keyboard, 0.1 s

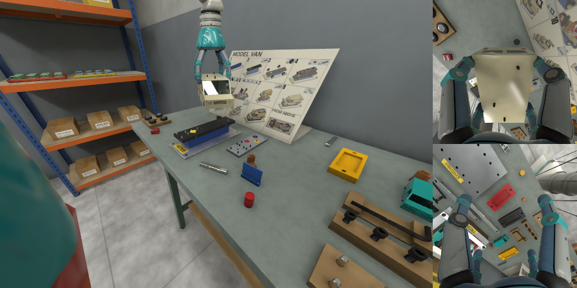R 390 -1 -65, 0 100 0, -75 0 66, 126, tips 0 -73 123, 72 0 123, 0 72 123, -72 0 123. L -16 65 519, -1 100 0, 55 0 84, 109, tips 0 61 124, 61 0 124, 0 -62 124, -60 0 124. Base. Head 42 32. Camera 252, 0 53 85, 100 0 0

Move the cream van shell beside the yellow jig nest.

L> d22 s16 e5 x14
